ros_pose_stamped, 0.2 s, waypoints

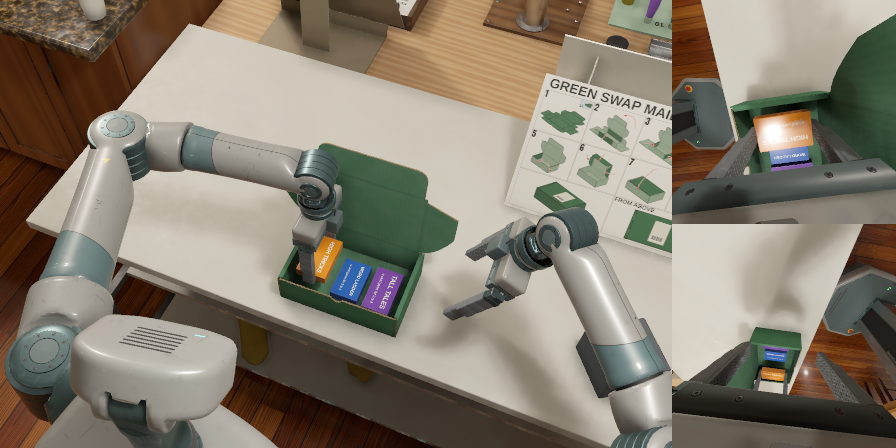R 606 -142 182, -8 49 -87, -99 -15 0, 121. L 581 148 70, 0 0 -100, 99 16 0, 94. Base. Camera -70 -306 1299, 49 31 -82, 52 -85 -1
right_pose: {position: {x: 0.6057, y: -0.1420, z: 0.1820}, orientation: {x: -0.731, y: 0.632, z: 0.196, w: 0.167}}
right_gripper: {position: 0.1207}
left_pose: {position: {x: 0.5809, y: 0.1479, z: 0.0701}, orientation: {x: -0.649, y: -0.760, z: 0.000, w: 0.003}}
left_gripper: {position: 0.0945}
base: {forward: 0.0000, left: 0.0000, turn_left: 0.000}

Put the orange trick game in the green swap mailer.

right_pose: {position: {x: 0.6062, y: -0.1419, z: 0.1818}, orientation: {x: -0.731, y: 0.632, z: 0.196, w: 0.167}}
left_pose: {position: {x: 0.5810, y: 0.1487, z: 0.0281}, orientation: {x: -0.649, y: -0.761, z: -0.001, w: 0.001}}
left_gripper: {position: 0.0896}
